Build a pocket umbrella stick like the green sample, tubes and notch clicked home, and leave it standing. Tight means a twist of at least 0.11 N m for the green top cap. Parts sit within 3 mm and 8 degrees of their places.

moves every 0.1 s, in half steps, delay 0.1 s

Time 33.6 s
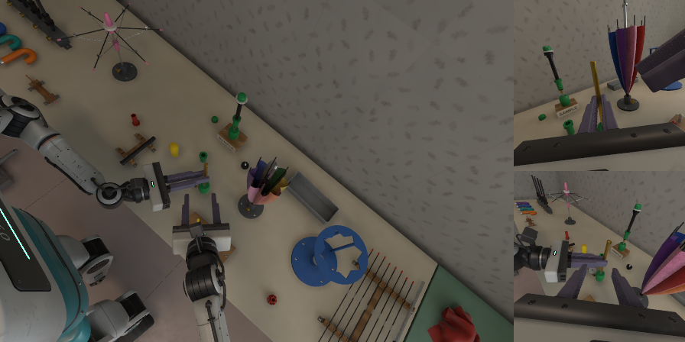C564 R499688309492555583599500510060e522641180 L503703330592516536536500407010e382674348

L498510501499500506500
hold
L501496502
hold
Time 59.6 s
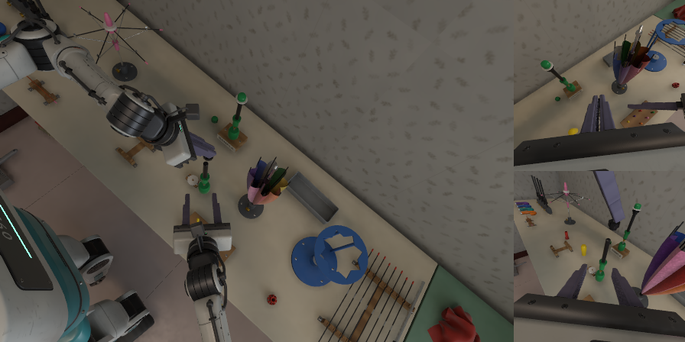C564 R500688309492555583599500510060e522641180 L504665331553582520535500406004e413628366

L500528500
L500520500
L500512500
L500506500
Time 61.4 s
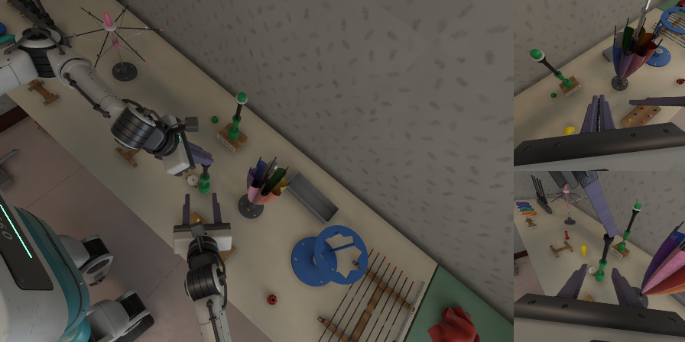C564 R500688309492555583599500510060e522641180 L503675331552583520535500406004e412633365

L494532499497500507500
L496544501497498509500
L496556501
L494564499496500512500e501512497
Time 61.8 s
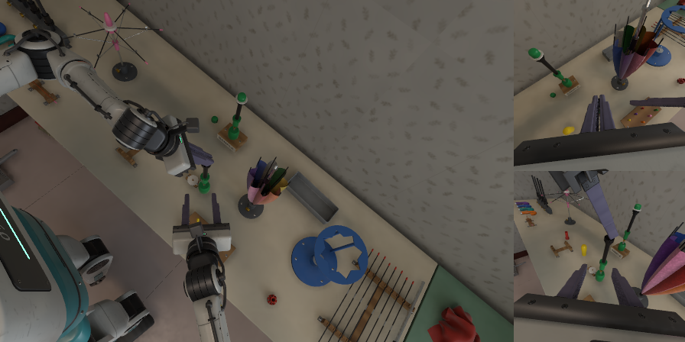C564 R499688309492555583599500510060e522641180 L503676330552583520536500407004e412634365

L493568500e499516496
L491570501494500513500e498522494
L491568501
R505504504 L505506504498500501500
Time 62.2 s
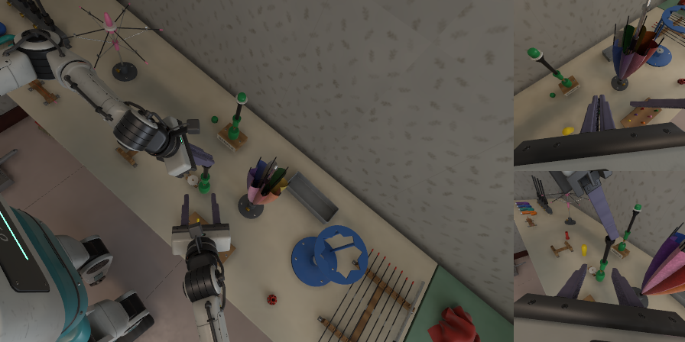C564 R499688308492555583599500510060e522641180 L504676330552583520536500407004e413633365

hold
hold
L499506498501500502500
hold
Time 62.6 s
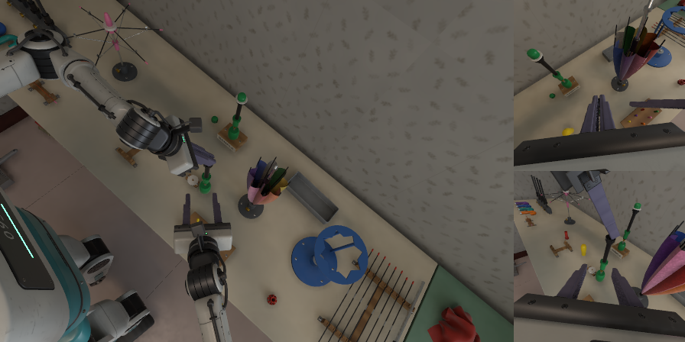C564 R500688309492555583599500510060e522641180 L505676331552583519536499407004e413633365

hold
hold
L494502502
L488498501
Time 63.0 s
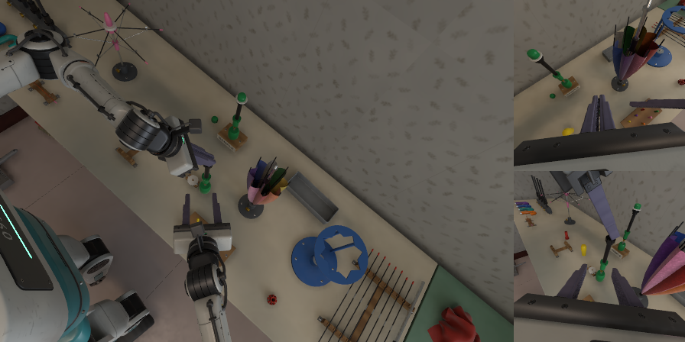C564 R500688309492555583599500510060e522641180 L505676331552583520536500407004e413633365

L491490501
L497486499
L500488500
hold
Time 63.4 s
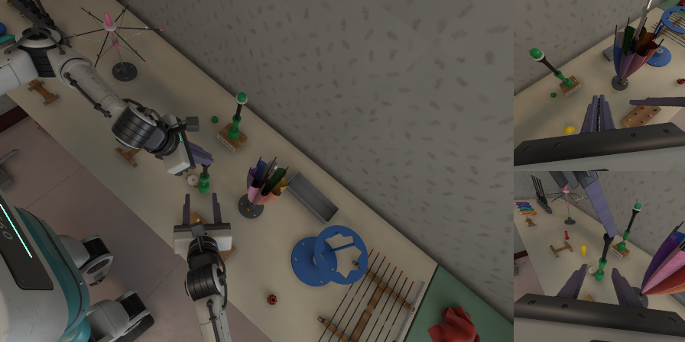C564 R500688309492555583599500510060e522641180 L503675331552583520536500407004e412633366

hold
hold
L500504500
L500508500
L500512500
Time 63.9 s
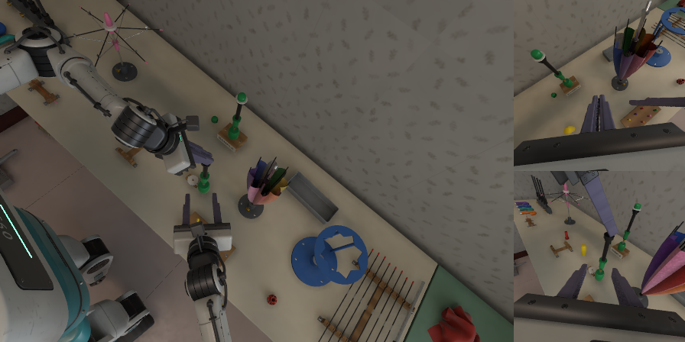C564 R500688309492555583599500510060e522641180 L503674331552583520536500407004e412632366

L500510500
L500506500
L500502500502500499522
hold
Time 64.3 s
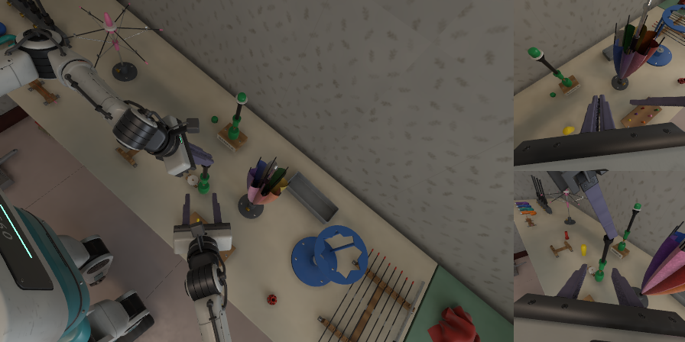C564 R500688309492555583599500510060e522641180 L503676331552583520536500407004e412633365

hold
hold
hold
hold
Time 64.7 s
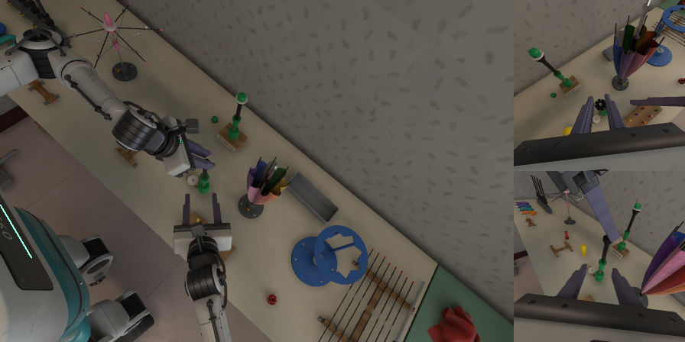C564 R500688309492555583599500510060e522641180 L503676331552583520536500407026e412633365

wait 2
L491492497
L481482493
L476468492
L471464488498500501500
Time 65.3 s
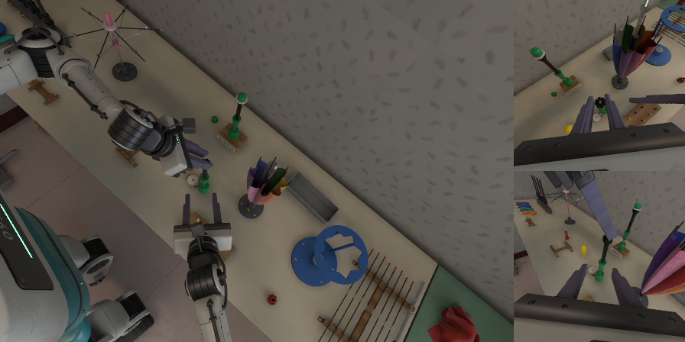C564 R500688309492555583599500510060e522641180 L501674330552583520536500407026e411633366

L472472487497504502500
L477486491494510502529
L477514498491518504500
L479544504489528505500
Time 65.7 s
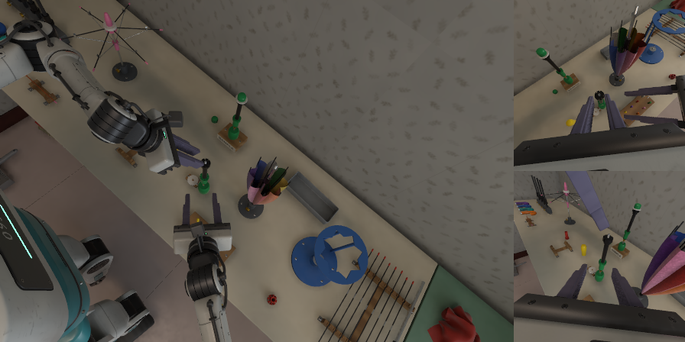C564 R500688309492555583599500510060e522641180 L495669327552584514530497405026e406631369

L482574512488536501500e415530520
L482596517488542496500e405534515
L484608520491542494500e413536507
L487612520496540491500
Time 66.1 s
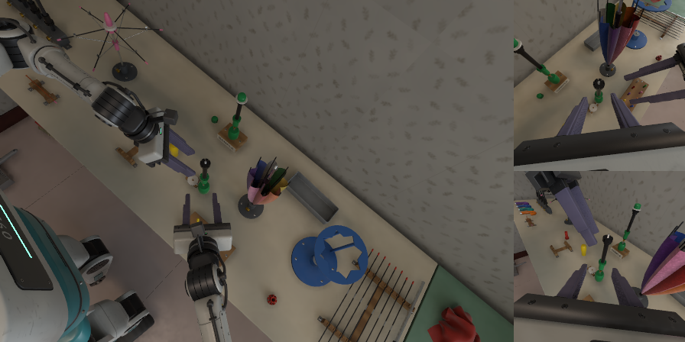C564 R500688309492555583599500510060e522641180 L491683330553585495507490401055e392637372

L489612519503536486500
R500500500 L492610520507532486500
L492598517510526486500
L494580516511518488500
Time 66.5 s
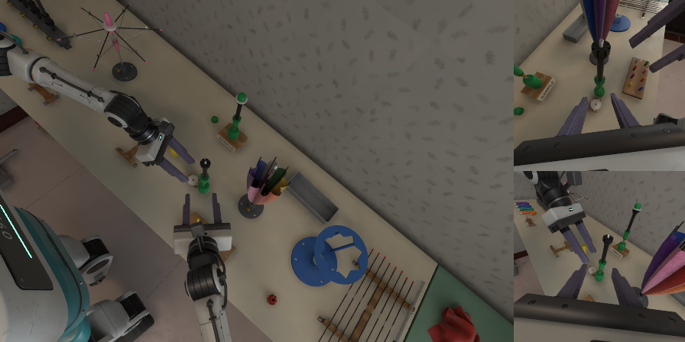C564 R500688309492555583599500510060e522641180 L489708334557580480478491403055e379645370

L495554511511512491500
L496530505506508494500
L498514501502504496500
L501506502
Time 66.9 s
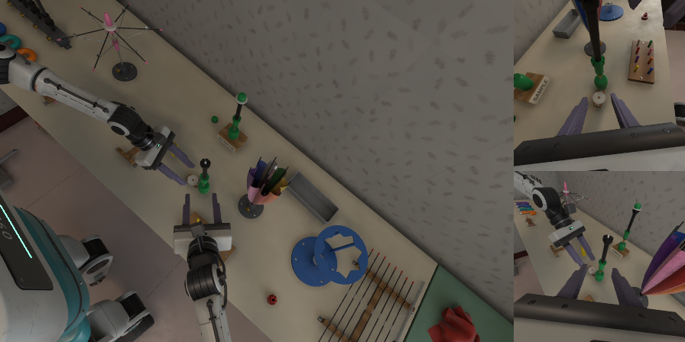C564 R500688309492555583599500510060e522641180 L487721336560577479468499405055e377649368

hold
hold
hold
L506508498
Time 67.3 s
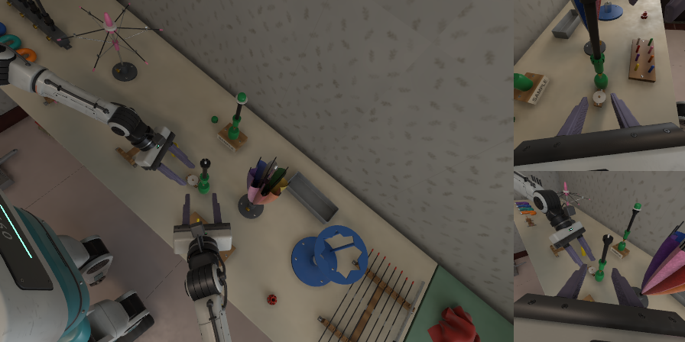C564 R500688309492555583599500510060e522641180 L487722337561577479467500406055e376649368

L512516497
L517524496
L518526498
L515522497
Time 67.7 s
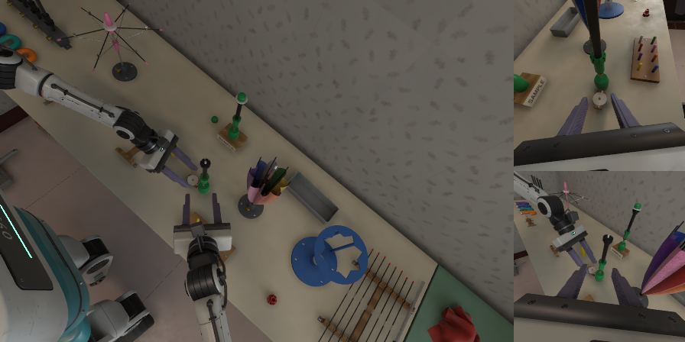C564 R500688309492555583599500510060e522641180 L490726336561577479467500406055e379651367

L512516497
hold
L502502499
hold
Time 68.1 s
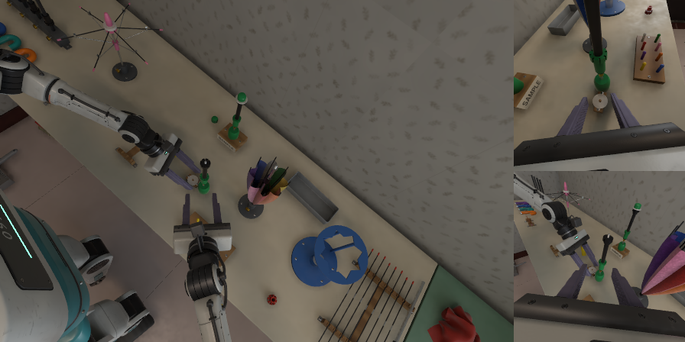C564 R500688309492555583599500510060e522641180 L492729336561577479467500406055e382653366

L500500500500500500477
hold
hold
hold
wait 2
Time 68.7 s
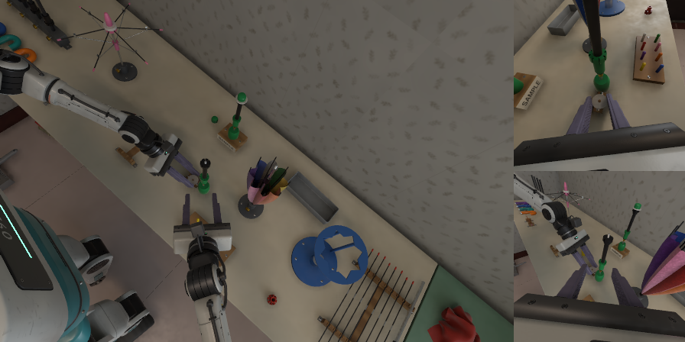C564 R500688309492555583599500510060e522641180 L492729335561577479467500406034e382653366

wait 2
L501488502
L501474502
L501462502500496500500e498480511
L499454498499494503500e498480511
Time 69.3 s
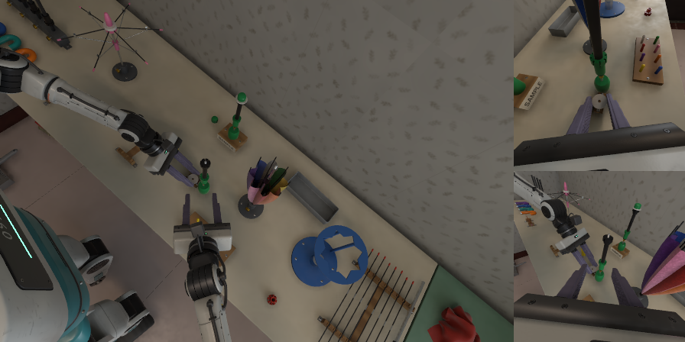C564 R500688309492555583599500510060e522641180 L493726336561577479467500406034e382652366

L497440499499488503500e491482511
L493422500498482501500
L487402499498476501500
L485386496500472500500
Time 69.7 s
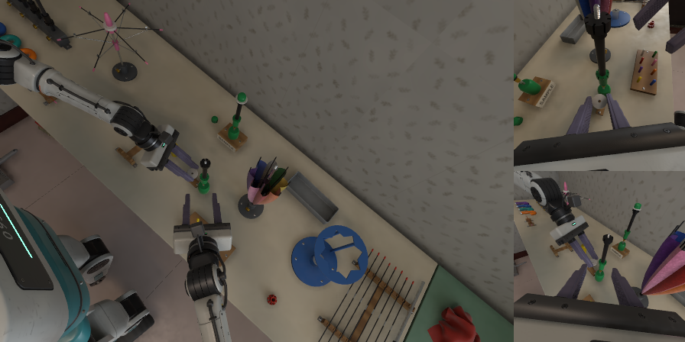C564 R500688309492555583599500510060e522641180 L492713336561577484476499403034e380648369

L488382493502470499500
L494382492502468499500
L511384488501464502500e565472505
L531390485501464502500e599468497
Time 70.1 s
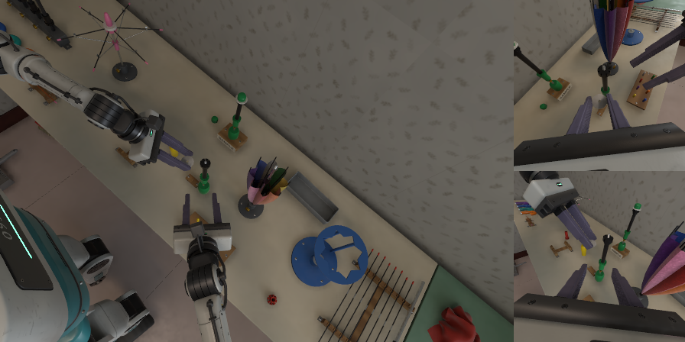C564 R500688309492555583599500510060e522641180 L489687335564577500499500400034e380643371

L550410481502466499500e614474484
L558436483500468500500e612480474
L550472488500472500500e587490471
L533502495499478498500
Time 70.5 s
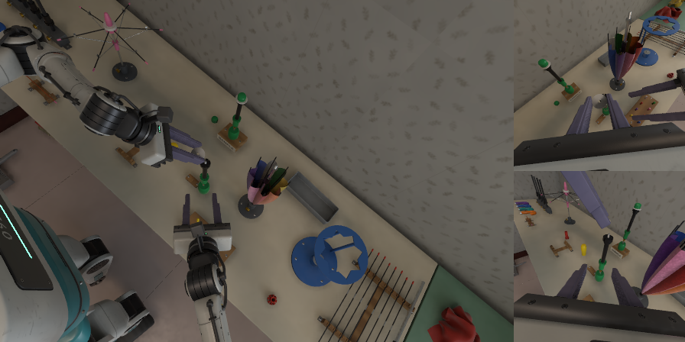C564 R500688309492555583599500510060e522641180 L498667331562577517525501403034e403637368

L516520499499488498500
L504528499500496500500
L499528498
L499522498
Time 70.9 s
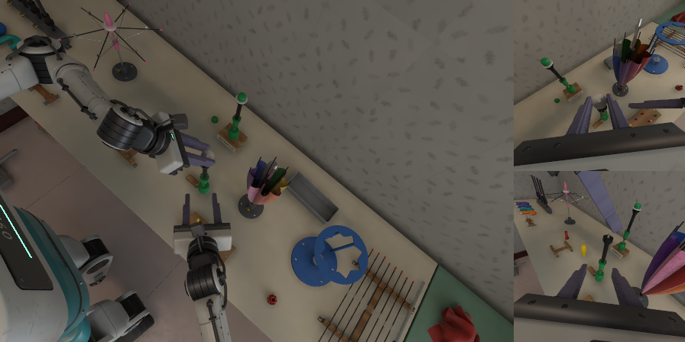C564 R500688309492555583599500510060e522641180 L503670331559577523536500407034e410638365

L500514500
hold
hold
hold
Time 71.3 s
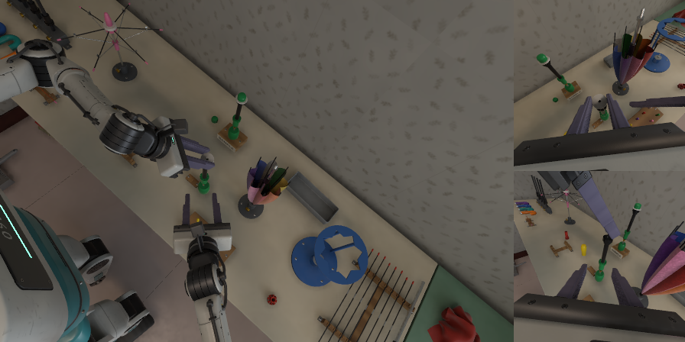C564 R500688309492555583599500510060e522641180 L503673331560577523536500407034e409640364

L495502496
L492506496
L493512497
L497518499
L500518500
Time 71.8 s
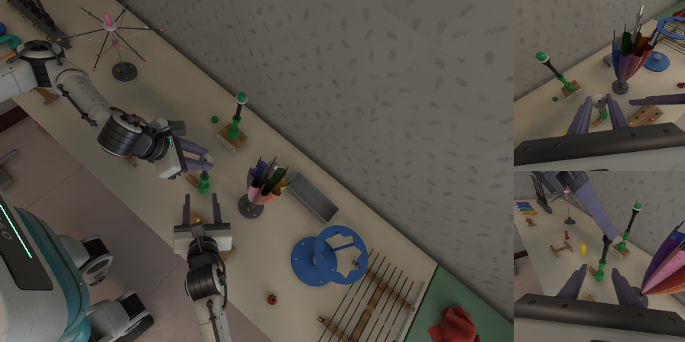C564 R500688309492555583599500510060e522641180 L502674330560577523536500407034e409641364

L501514502
hold
L500504500
hold
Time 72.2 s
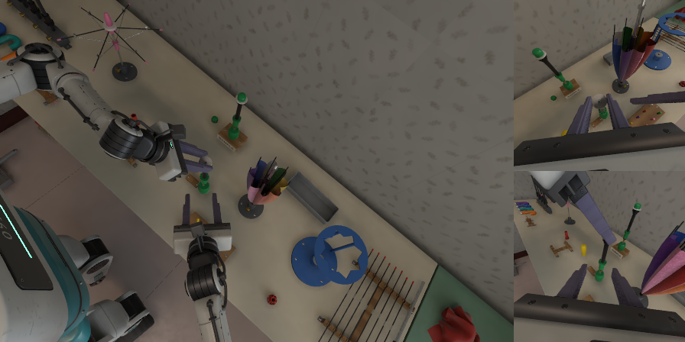C564 R500688309492555583599500510060e522641180 L502677330560577523536500407034e408642364

hold
hold
hold
L500500500500500500521
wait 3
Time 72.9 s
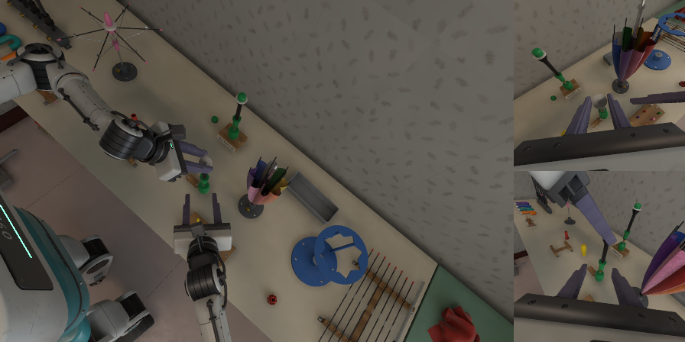C564 R500688309492555583599500510060e522641180 L502678330560577523536500407049e408643364

hold
L500500500
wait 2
L489490495
L478478493
L469468489
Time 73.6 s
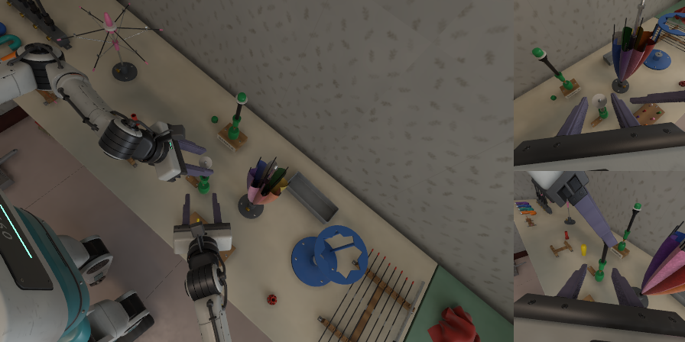C564 R500688309492555583599500510060e522641180 L500676329560577523536500407055e407642365

L463464491
L464476507498498501500e481482515
L470494534497496502490
L479520567497496502500
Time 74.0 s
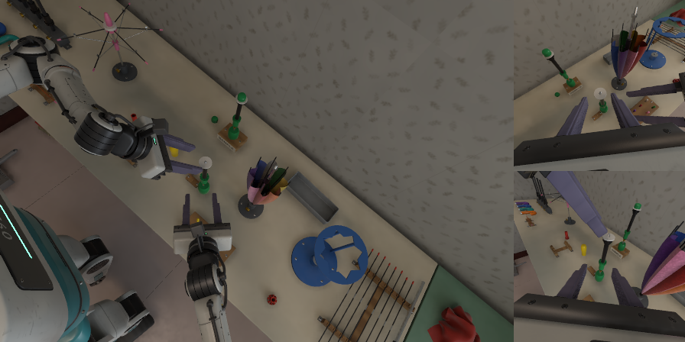C564 R500688309492555583599500510060e522641180 L493670329560577523536500407055e405640367

L489544591497494502500
L499564604497490502500
L509574604499488503500
L517580602501486502500
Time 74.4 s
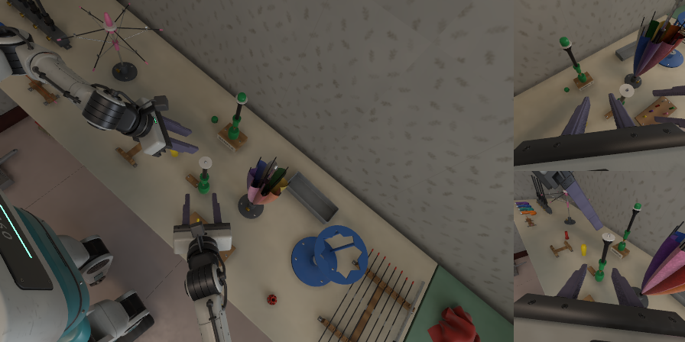C564 R500688309492555583599500510060e522641180 L491679347557579524541498409045e390641371

L524584597503484501500
L525586596502482499500e503520491
L527586595503484498500
L527584595503484498500
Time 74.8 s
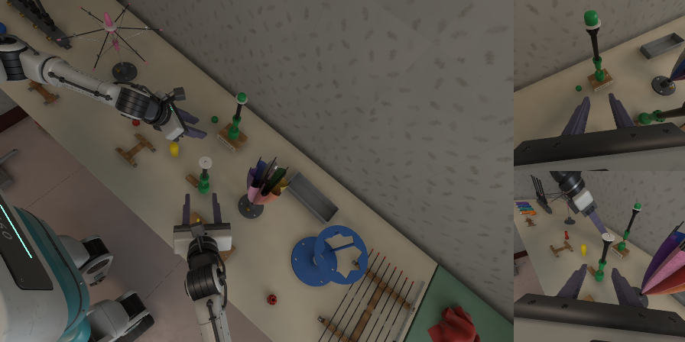C564 R500688309492555583599500510060e522641180 L496699372552579532553499415045e388647368

L527584592503484498500
L524576587505484497500
L521564575505486497500
L515544552502490496500
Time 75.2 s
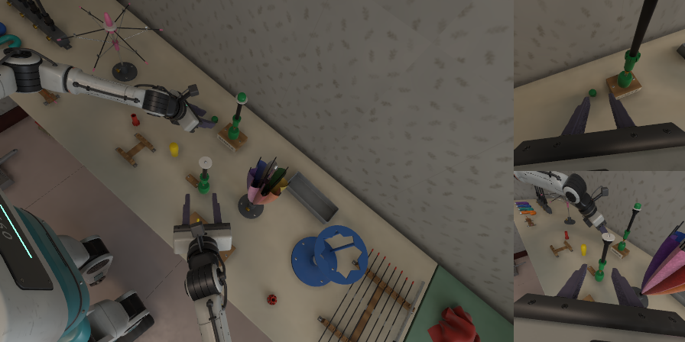C564 R500688309492555583599500510060e522641180 L500715390550578539561500421045e393651365

L512526528501494497500
L508512512
L503504505
hold
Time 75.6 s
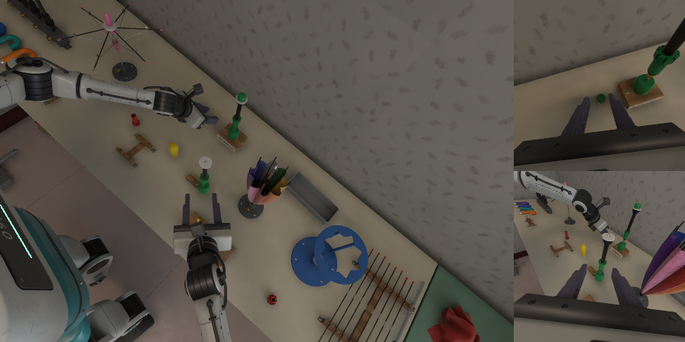C564 R500688309492555583599500510060e522641180 L503722398549577542565500424045e397654363

hold
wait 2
L507508503
L513518506
L517524508
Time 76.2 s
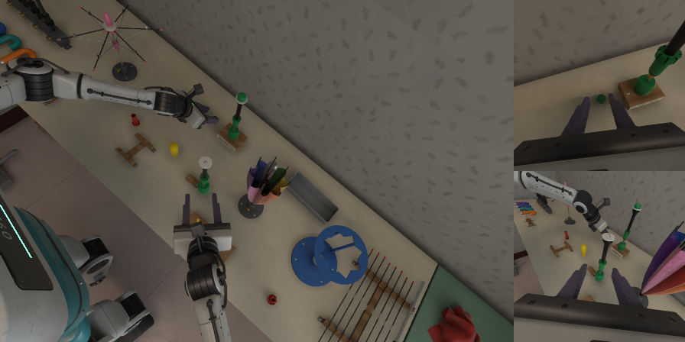C564 R500688309492555583599500510060e522641180 L504724398549577542565500424045e399654361

L519526511
L515522512
L510514508
L505506504
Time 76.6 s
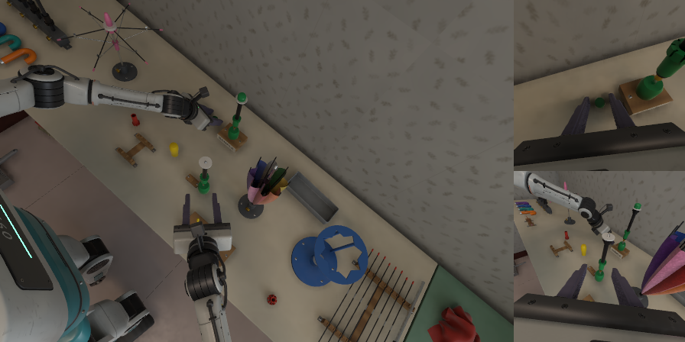C564 R500688309492555583599500510060e522641180 L507729401549577542565500424045e404655359

L501502502
hold
L500500500500498500475
L500502500
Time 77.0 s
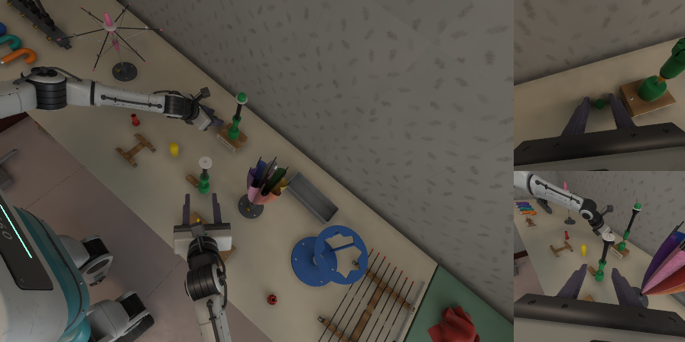C564 R500688309492555583599500510060e522641180 L508729401549576542566500424045e404655358

hold
hold
hold
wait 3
L500486500e498488508
